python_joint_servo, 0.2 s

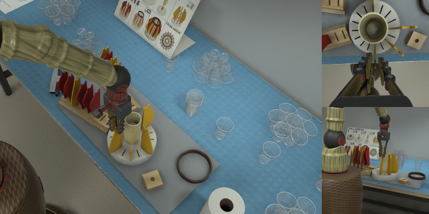R joints -1 3 32 102 0 42 -17, 522 11 1047, 0 0 -100, 31 -95 0, 14. Torso joints 291. Base. Camera 293 -598 2096, 32 49 -81, 90 -44 9
arm.servo_j([-0.018, 0.059, 0.563, 1.778, 0.004, 0.740, -0.304])
arm.gripper.move(0.014)
torso.move(0.291)
base.move(0.000, 0.000, 0.000)

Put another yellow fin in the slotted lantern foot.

pass
